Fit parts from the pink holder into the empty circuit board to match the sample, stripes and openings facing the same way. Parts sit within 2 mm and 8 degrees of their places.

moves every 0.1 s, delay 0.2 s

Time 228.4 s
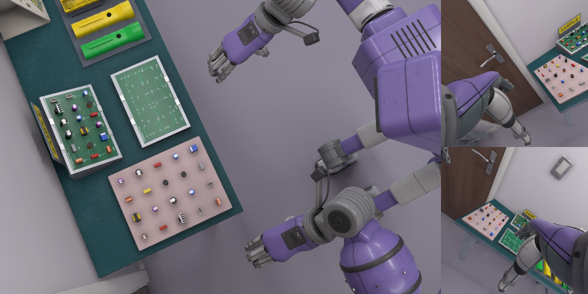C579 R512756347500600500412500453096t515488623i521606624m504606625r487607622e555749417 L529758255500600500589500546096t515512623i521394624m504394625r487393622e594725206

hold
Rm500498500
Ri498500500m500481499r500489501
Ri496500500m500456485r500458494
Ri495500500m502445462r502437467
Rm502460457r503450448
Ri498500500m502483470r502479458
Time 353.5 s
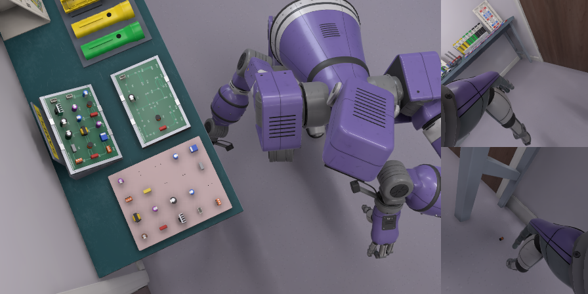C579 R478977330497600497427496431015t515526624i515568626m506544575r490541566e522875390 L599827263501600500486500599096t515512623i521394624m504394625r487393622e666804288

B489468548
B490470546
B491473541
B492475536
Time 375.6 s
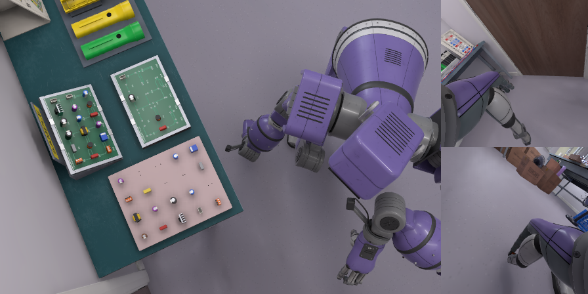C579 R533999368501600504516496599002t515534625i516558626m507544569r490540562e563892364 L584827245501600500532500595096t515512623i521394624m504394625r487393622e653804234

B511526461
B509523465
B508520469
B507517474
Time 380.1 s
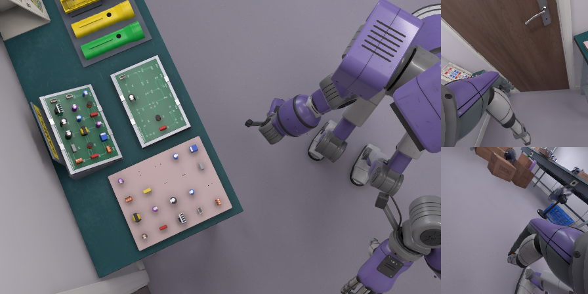C579 R552936370501600504538496592002t515534625i516558626m507544569r490540562e586832359 L573762240501600499553501585096t515512623i521394624m504394625r487393622e644750228

R501490501e496486497 L500491500501500500500e502490502
hold
L500499500
R500499500
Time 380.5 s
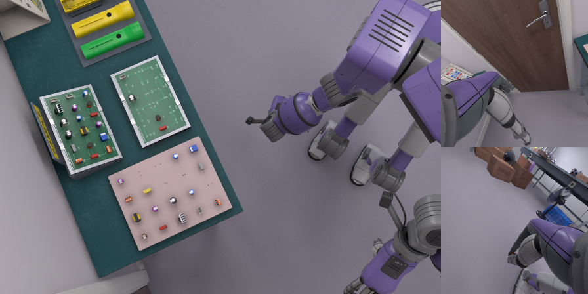C579 R552931371502600504538496592002t515534625i516558626m507544569r490540562e584825358 L573758240501600500553500585096t515512623i521394624m504394625r487393622e645745229

R500499500
hold
hold
R496495501500496500500
R490489502500491500500e506499513
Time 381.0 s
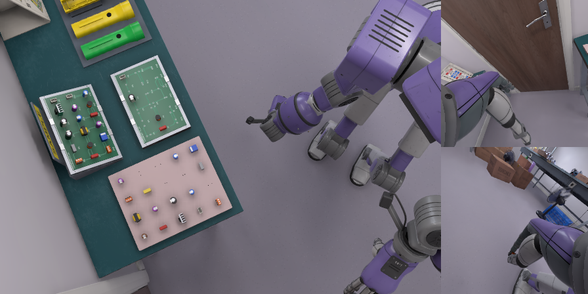C579 R552931371502600504538496592002t515534625i516558626m507544569r490540562e585825358 L573758240501600500553500585096t515512623i521394624m504394625r487393622e645745229

R483481504501485500500e508497525
R477474505500480500500e509496533
R475469505500476500500e510493537
R473465505500474500500e503489545
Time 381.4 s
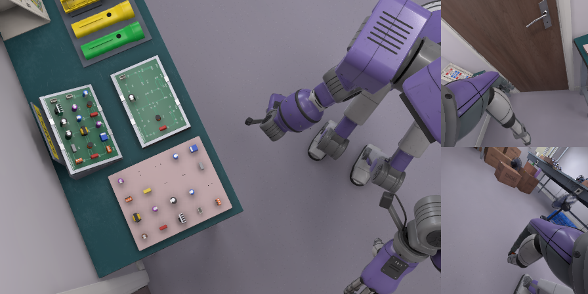C579 R548926372501600505527495596002t515534625i516558626m507544569r490540562e587824363 L573758240501600500553500585096t515512623i521394624m504394625r487393622e645745229

R471461506500473500500e491484554
R473460506500473500500e483480557 L499500500
R474458505499472499500e487478550
R474457505499472499500e493477543
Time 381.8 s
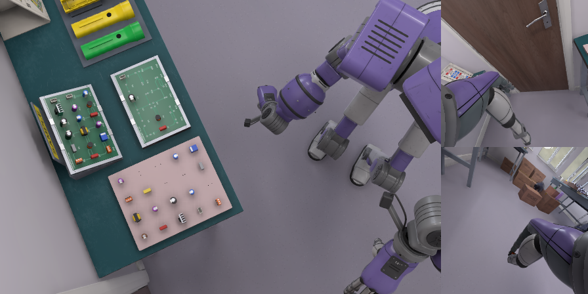C579 R537912374499600505491495599002t515534625i516558626m507544569r490540562e588820381 L573758240501600500553500585096t515512623i521394624m504394625r487393622e645745229

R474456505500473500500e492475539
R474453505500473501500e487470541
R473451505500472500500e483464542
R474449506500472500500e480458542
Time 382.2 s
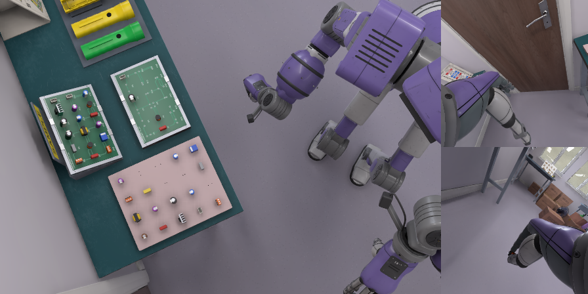C579 R526894376498600504453495588002t515534625i516558626m507544569r490540562e584810400 L573758240501600500553500585096t515512623i521394624m504394625r487393622e645745229

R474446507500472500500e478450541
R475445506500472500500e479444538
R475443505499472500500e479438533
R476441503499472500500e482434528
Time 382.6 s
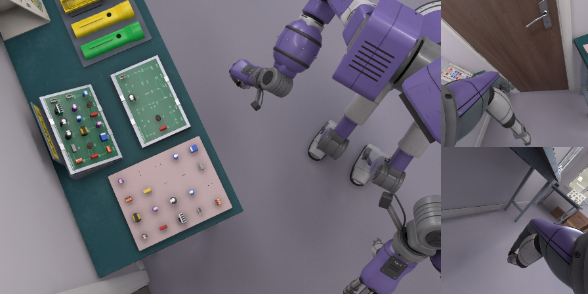C579 R516873379497600503422495562002t515534625i516558626m507544569r490540562e576793418 L573758240501600500553500585096t515512623i521394624m504394625r487393622e645745229

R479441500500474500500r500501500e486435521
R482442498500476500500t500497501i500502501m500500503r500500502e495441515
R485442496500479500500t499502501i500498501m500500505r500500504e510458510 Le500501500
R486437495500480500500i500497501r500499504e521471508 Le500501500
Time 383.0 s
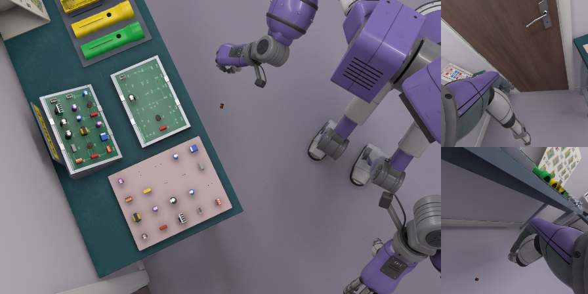C579 R506848380496600501404496527000t516540624i516554625m507544569r490541562e568766430 L573758240501600500553500585096t515512623i521394624m504394625r487393622e645745229

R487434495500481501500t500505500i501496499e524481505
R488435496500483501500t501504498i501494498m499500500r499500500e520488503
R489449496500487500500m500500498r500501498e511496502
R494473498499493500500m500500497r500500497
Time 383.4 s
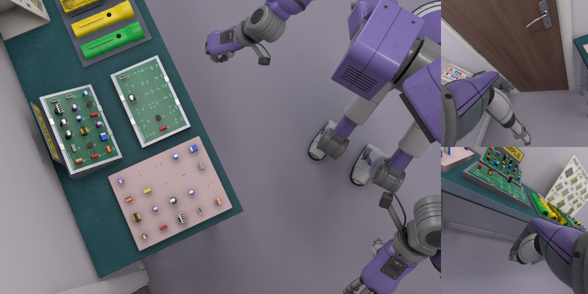C579 R500822378496600500400496497000t515541625i516553626m507544574r490540566e574752433 L573758240501600500553500585096t515512623i521394624m504394625r487393622e645745229

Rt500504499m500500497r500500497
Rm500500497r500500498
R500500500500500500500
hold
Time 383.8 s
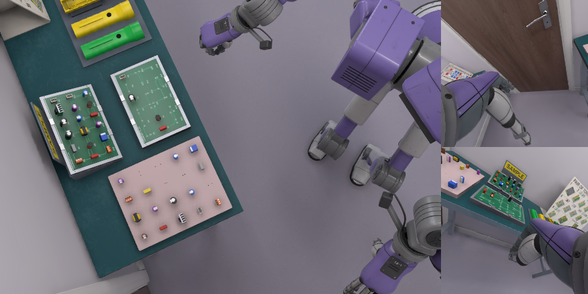C579 R497809376496600499401496484000t515540624i517552625m506544571r490540563e577751433 L573758240501600500553500585096t515512623i521394624m504394625r487393622e644745229

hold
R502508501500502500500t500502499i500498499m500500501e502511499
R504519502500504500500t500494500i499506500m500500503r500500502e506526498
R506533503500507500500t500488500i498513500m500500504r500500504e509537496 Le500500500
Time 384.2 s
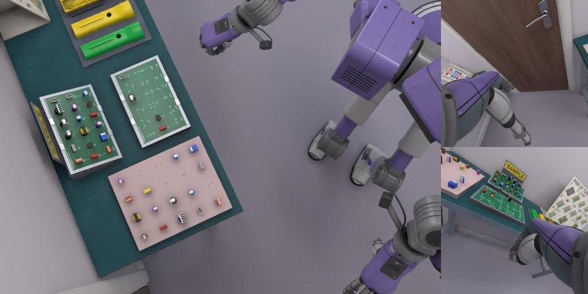C579 R497809376496600499401496484000t515540624i517552625m506544569r490541562e577751433 L573758240501600500553500585096t515512623i521394624m504394625r487393622e644745229

R509545504500510500500t500487500i498514500m500500504
R511553505500513500500i499510500m500500502
R513555505500515500500t500496500
R515556504500518500500
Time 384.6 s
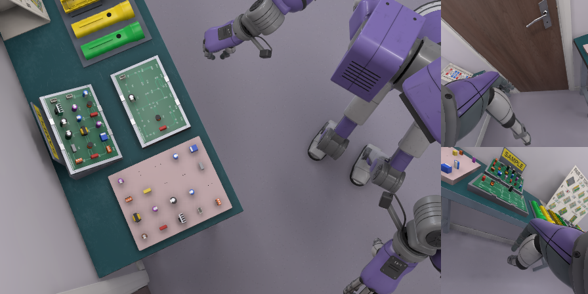C579 R500822378496600500400496494008t515531624i515562625m506544574r490541566e581764432 L573758240501600500553500585096t515512623i521394624m504394625r487393622e645745229

R517556503501520500500e521550475
R518555501501522500500e522549469
R520554499500525500500e520544467
R522554497500527500500e511536470
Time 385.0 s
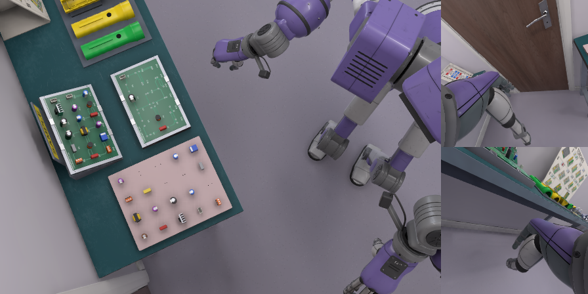C579 R506845379496600501402496520014t515526624i515567625m506544574r490541566e589785423 L573758240501600500553500585096t515512623i521394624m504394625r487393622e645745229

R524554496500529500500e501529474
R523550497501528500500e492523479
R522549497501528500500e490522478
R521546498500528500500e489521477
